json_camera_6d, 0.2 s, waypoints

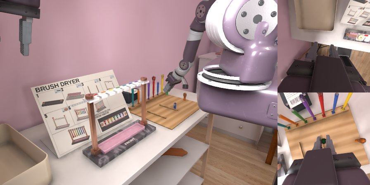R 178 -19 1112, -35 62 70, 77 -24 60, 19. L -277 -95 381, -25 89 37, 69 -10 72, 42. Base. Camera 486, -1 -94 -35
{"right": {"position": [0.178, -0.019, 1.112], "rotation": [-0.536, -0.750, 0.388, 0.766, -0.239, 0.597], "gripper": 0.019}, "left": {"position": [-0.277, -0.095, 0.381], "rotation": [-0.682, -0.436, 0.588, 0.686, -0.101, 0.721], "gripper": 0.042}, "base": [0.000, 0.000, 0.000]}

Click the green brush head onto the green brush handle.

{"right": {"position": [0.125, -0.050, 1.113], "rotation": [-0.535, -0.751, 0.386, 0.764, -0.235, 0.601], "gripper": 0.000}, "left": {"position": [-0.276, -0.096, 0.381], "rotation": [-0.681, -0.437, 0.587, 0.686, -0.102, 0.720], "gripper": 0.042}, "base": [0.000, 0.000, 0.000]}
